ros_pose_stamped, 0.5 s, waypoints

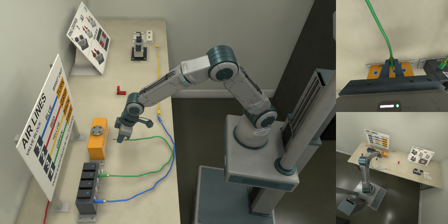R 646 165 70, 34 6 -94, -16 99 0, 14. Base. Camera 361 852 976, 8 -70 -71, -99 -15 4
pose: {position: {x: 0.6456, y: 0.1652, z: 0.0705}, orientation: {x: -0.081, y: 0.981, z: 0.016, w: 0.177}}
gripper: {position: 0.0135}
base: {forward: 0.0000, left: 0.0000, turn_left: 0.000}

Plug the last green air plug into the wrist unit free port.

pose: {position: {x: 0.6559, y: 0.1731, z: 0.0597}, orientation: {x: -0.093, y: 0.980, z: 0.021, w: 0.177}}
gripper: {position: 0.0004}
base: {forward: 0.0001, left: 0.0000, turn_left: 0.000}
